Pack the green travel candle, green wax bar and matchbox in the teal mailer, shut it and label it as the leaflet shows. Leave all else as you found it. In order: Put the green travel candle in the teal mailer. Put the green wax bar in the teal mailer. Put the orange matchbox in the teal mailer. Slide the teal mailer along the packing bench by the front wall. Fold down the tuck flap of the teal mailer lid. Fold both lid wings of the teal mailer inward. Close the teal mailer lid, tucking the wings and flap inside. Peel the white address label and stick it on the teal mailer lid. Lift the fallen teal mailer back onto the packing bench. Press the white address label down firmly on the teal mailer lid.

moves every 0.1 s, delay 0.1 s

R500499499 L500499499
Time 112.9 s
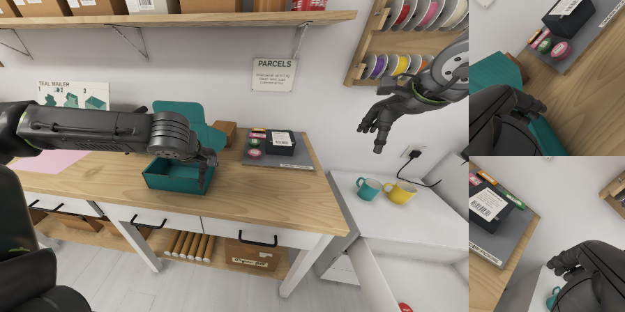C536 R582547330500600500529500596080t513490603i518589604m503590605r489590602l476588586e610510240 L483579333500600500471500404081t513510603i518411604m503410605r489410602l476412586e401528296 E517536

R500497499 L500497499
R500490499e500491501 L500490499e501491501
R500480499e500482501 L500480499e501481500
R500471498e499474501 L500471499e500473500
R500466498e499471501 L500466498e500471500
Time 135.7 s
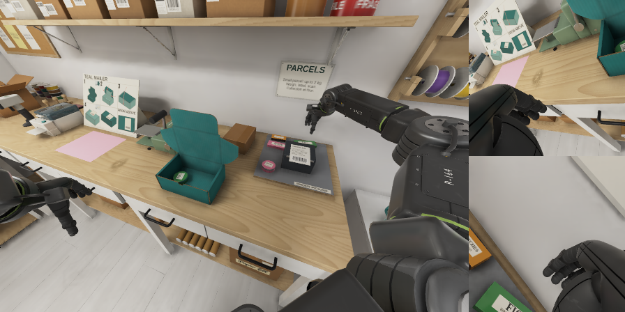C540 R588591408500600500510500600060t512503605i518576606m503576605r489577602l477577591e599545310 L418577295500600500541500409081t513510603i518411604m503410605r489410602l476412586e381526213 E476540

R499512502
R499526505
R499542508
R499550509500500499500e484513515
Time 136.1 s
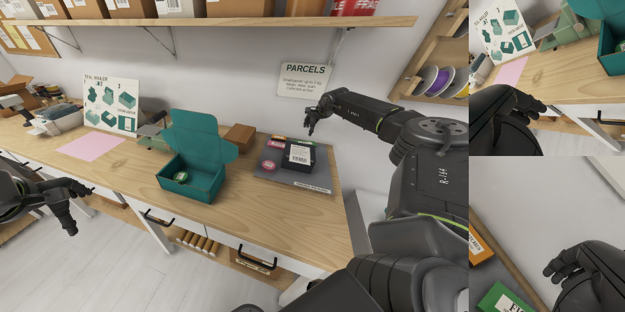C540 R588596409500600500509500600060t512503605i518576606m503576605r489577602l477577591e598546311 L418577295500600500541500409081t513510603i518411604m503410605r489410602l476412586e381526213 E476540

R499547506
R499538503t500502500i500498500m500497500r500498500l500495501
R500529500500500500500t500504500i500496500m500495500r500495500l500493501
R500522499m500495500
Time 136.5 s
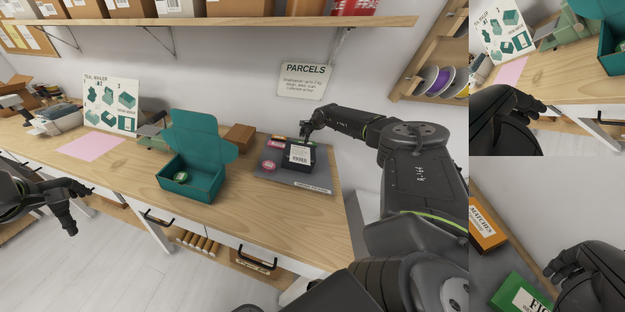C540 R588610411500600500509500600058t513504605i518575606m503574605r489576602l477574592e594550315 L418577295500600500541500409081t513510603i518411604m503410605r489410602l476412586e381526213 E476540

R500514498t500504500i500496500m500495500r500495500l500496500
Rt500504500i500496500m500495500r500495500l500496500
Rt500504500i500496500m500495500r500495500l500496500
Rt500504500i500496500m500495500r500495500l500496500
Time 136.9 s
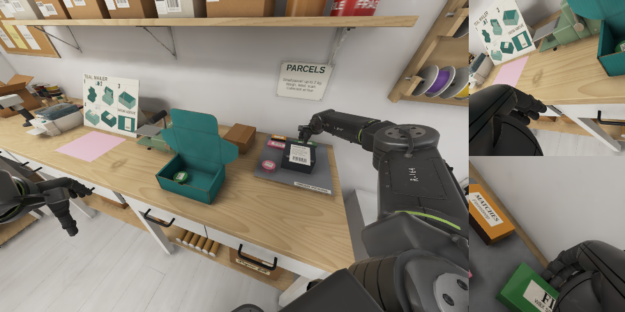C540 R588615411500600500509500600047t513509605i518570606m503568605r489569602l477568592e593553316 L418577295500600500541500409081t513510603i518411604m503410605r489410602l476412586e381526213 E476540

Rt500504500i500495500m500495500r500495500l500496500
Rt500504500i500495500m500495500r500495500l500496500
Rt500504500i500495500m500499500r500495500l500496500
Rt500499500i500494500r500494500l500496500
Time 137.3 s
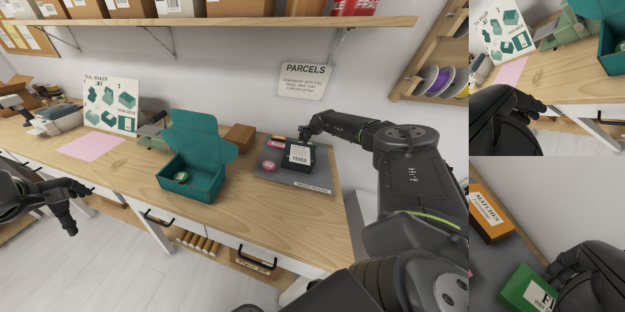C540 R588615411500600500509500600040t513511605i517564606m503564606r489564602l477563592e593553316 L418577295500600500541500409081t513510603i518411604m503410605r489410602l476412586e381526213 E476540

Rt500502500i500499500m500498500r500499500
Rt500510499i500496499m500496499r501498499l500498500
Rt501518497i500494498m500495498r501498499
Rt501521496i500491498m500495498
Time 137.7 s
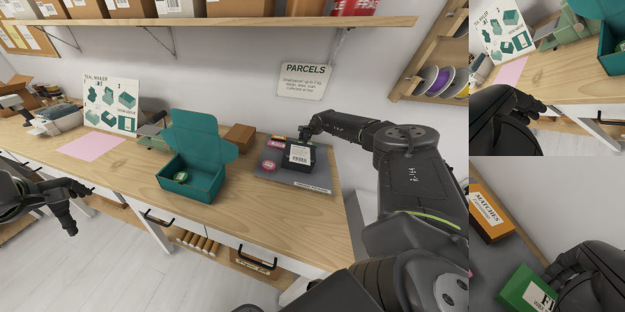C540 R588615411500600500509500600038t513511605i518562605m503562606r489562602l477559592e593553316 L418577295500600500541500409081t513510603i518411604m503410605r489410602l476412586e381526213 E476540

hold
Ri500490498m500493499l500499500
R499496499
R499483499
R499466499
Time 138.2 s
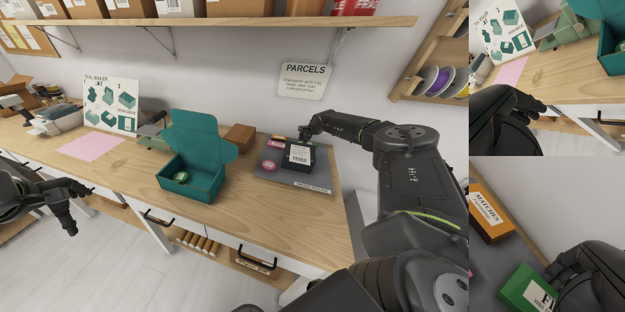C540 R588615411500600500509500600037t513513605i518563605m503562605r490562602l477558592e593553316 L418577295500600500541500409081t513510603i518411604m503410605r489410602l476412586e381526213 E476540

R498447497
R495438493
R483444480500501500500
R470457467
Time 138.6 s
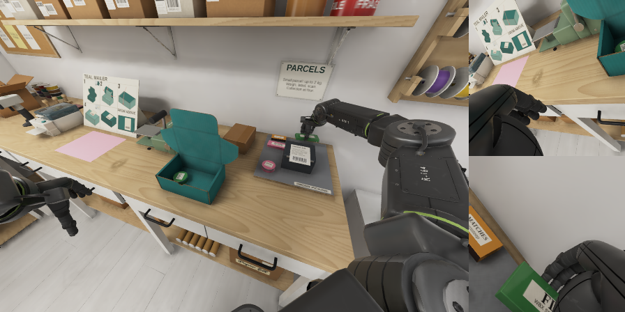C540 R587605411500600500509500600037t514513605i518562605m503562606r490562602l477558592e595548314 L418577295500600500541500409081t513510603i518411604m503410605r489410602l476412586e381526213 E476540

R458474455500502500500
R452486449500503500500
R449495446500503500500
R448498445499503500500t499519496m501493498
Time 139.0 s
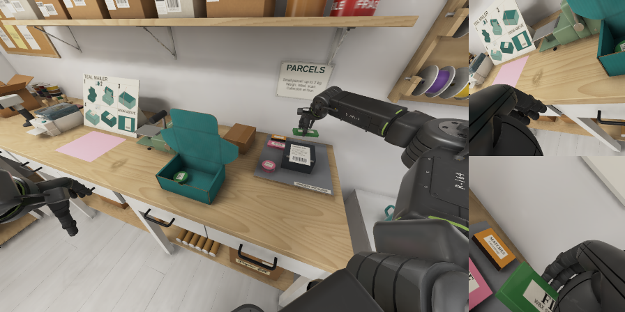C540 R577592400500600500511500599037t514513605i518562605m503562606r490562602l477558592e603546307 L418577295500600500541500409081t513510603i518411604m503410605r489410602l476412586e381526213 E476540

R447499444499503500500
R447499444499503500500
R447499444499503500500
R448500444499503500500
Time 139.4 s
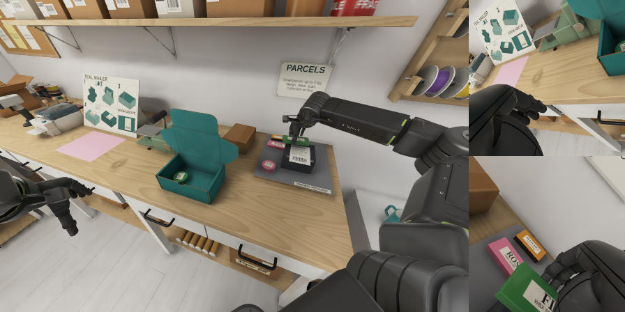C540 R560591383501600500515499599037t513513605i518562605m504562606r490562602l477558592e607547302 L418577295500600500541500409081t513510603i518411604m503410605r489410602l476412586e381526213 E476540

R448500444499503501500e491490508
R447500444499503501500e485478512
R447500444499503501500e478462514
R447500444499503500500e469451517
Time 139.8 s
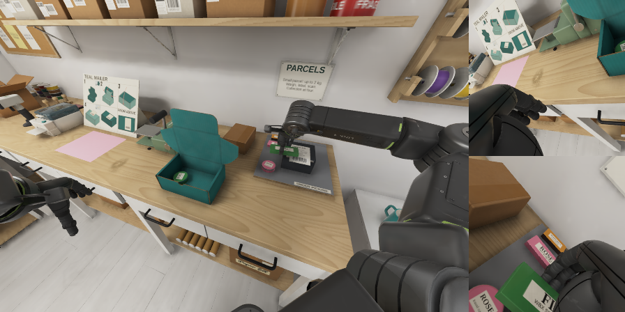C540 R544591367500600501518499598037t513513605i518562605m504562606r490562602l477558592e606545304 L418577295500600500541500409081t513510603i518411604m503410605r489410602l476412586e381526213 E476540

R449500444499503500500e460445517
R449500444499504500500e450443518
R448500446499504500500e438439516
R446500449499504500500e423435511
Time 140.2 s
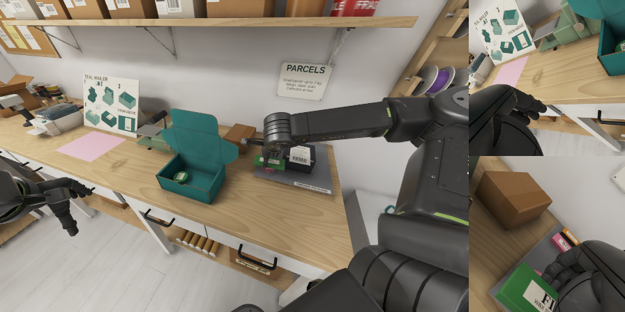C540 R530591352500600501521499598037t513513605i518562605m504562606r490562602l477558592e595530309 L418577295500600500541500409081t513510603i518411604m503410605r489410602l476412586e381526213 E476540

R441501457499504499500e410437507
R436501467499504499500e402446501
R431502480499504500500e403462499
R428502492499504500500e411481500
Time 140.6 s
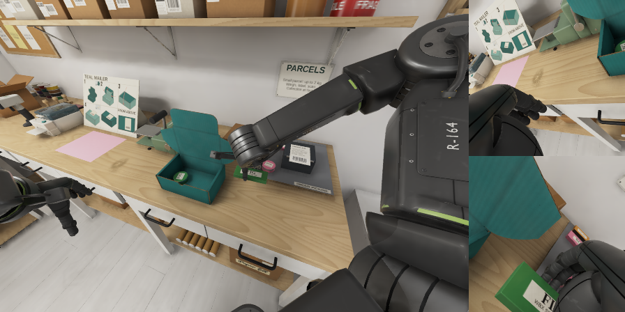C540 R512591337500600501525499597037t513513605i518562605m504562606r490562602l477558592e570510312 L418577295500600500541500409081t513510603i518411604m503410605r489410602l476412586e381526213 E476540

R428503505499504501500e421497503
R429503514499503501500
R431503521500503501500
R434502523500503501500
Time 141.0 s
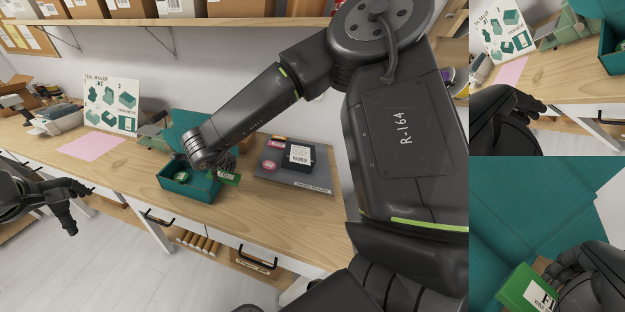C540 R488592336501600500530500595037t513513605i518562605m504562606r490562602l477558592e544506313 L418577295500600500541500409081t513510603i518411604m503410605r489410602l476412586e382526213 E476540

R444502520
R457502515500502501500
R474501508
hold
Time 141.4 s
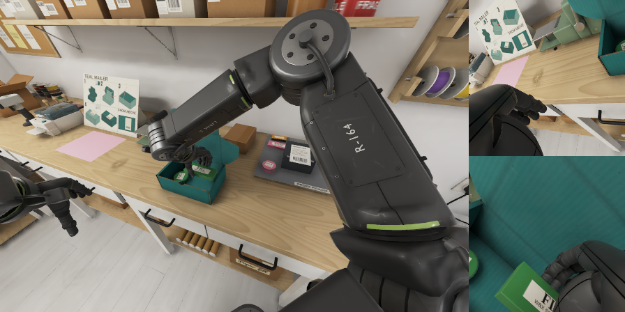C540 R470592343501600500533500594037t513513605i518562605m504562606r490562602l477558592e528512314 L418578295500600500541500409081t513510603i518411604m503410605r489410602l476412586e382526213 E476540

R496500501
hold
hold
R501500500500500501500
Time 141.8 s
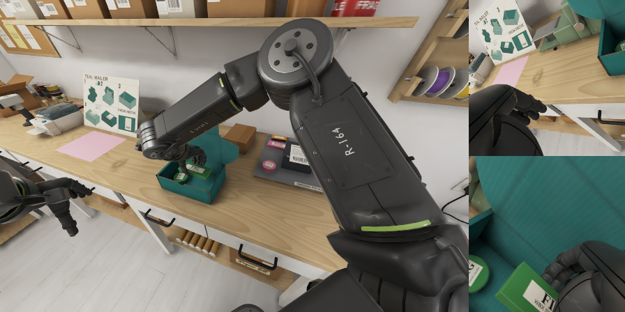C540 R466593344501600500534500594037t513513605i518562605m504562606r490562602l477558592e525513314 L418577295500600500541500409081t513510603i518411604m503410605r489410602l476412586e381526213 E476540

hold
hold
R504513505
R505527510
R506544513
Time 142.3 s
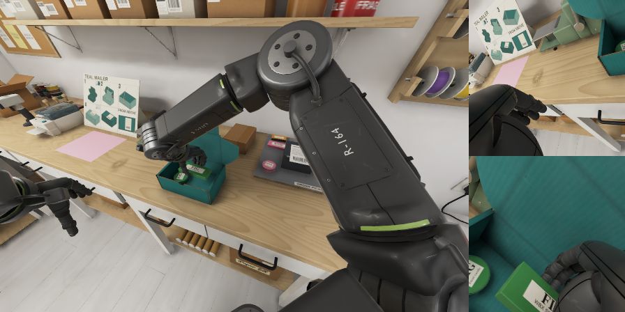C540 R466593344500600500534500594037t513513605i518562605m504562606r490562602l477558592e525514314 L418577295500600500541500409081t513510603i518411604m503410605r489410602l476412586e382526213 E476540

R505552512
R504549507
R503540503e494530512
R502530500e496526510
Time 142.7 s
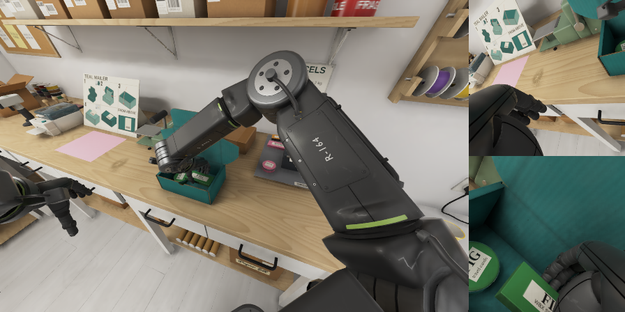C540 R467610348500600499534500594037t513513605i518562605m504562606r490562602l477558592e523522318 L418578295500600500541500409081t513510603i518411604m503410605r489410602l476412586e382526213 E476540

R501522499
R501514499
Rt500515498i500493499m500495499r500498500
Rt500505500i500498500m500498500r500499500
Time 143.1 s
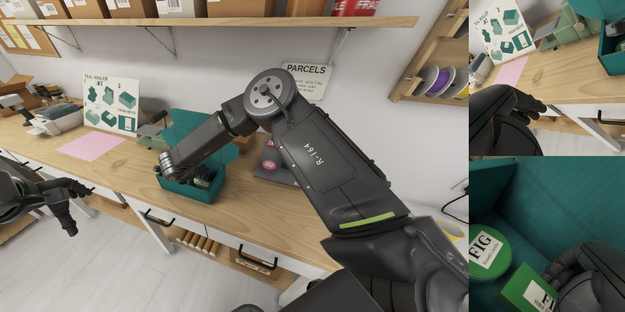C540 R467617348500600500534500594037t513513605i518562605m504562606r490562602l477558592e521529320 L418577295500600500541500409081t513510603i518411604m503410605r489410602l476412586e382526213 E476540

Rt500499500i500501500m500501500r500501500l500501500
Rt500499500i500501500m500501500r500501500l500502500
Rt500499500i500502500m500502500r500502500l500503500
Rt500498500i500502500m500503500r500503500l500503500
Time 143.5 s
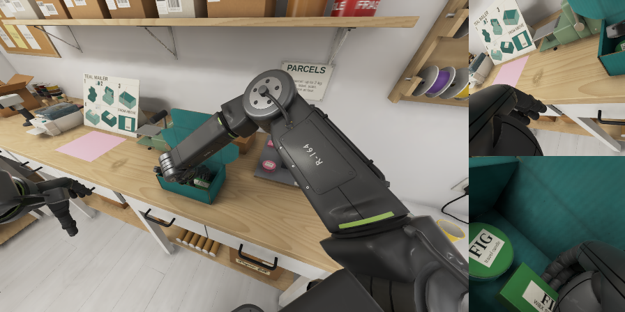C540 R467617348500600500534500594041t513510605i518564605m504564606r490563602l477559592e521529320 L418577295500600500541500409081t513510603i518411604m503410605r489410602l476412586e382526213 E476540

Rt500495500i500506500m500507500r500507500l500507500
Ri500506500r500507500l500512500
Rt500498500
hold
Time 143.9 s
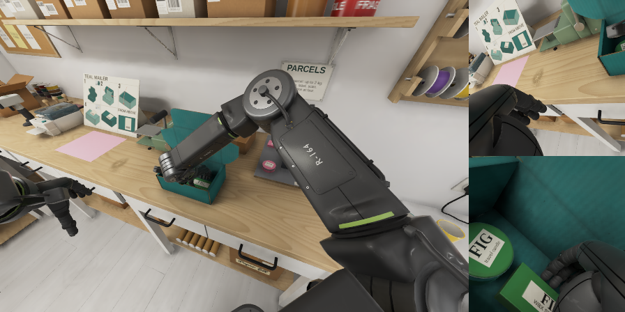C540 R467617348500600500534500594051t513506605i518570605m504570606r490570602l477570592e521529320 L418577295500600500541500409081t513510603i518411604m503410605r489410602l476412586e382526213 E476540

Rt500501500
hold
hold
hold
R502499500
R503500500
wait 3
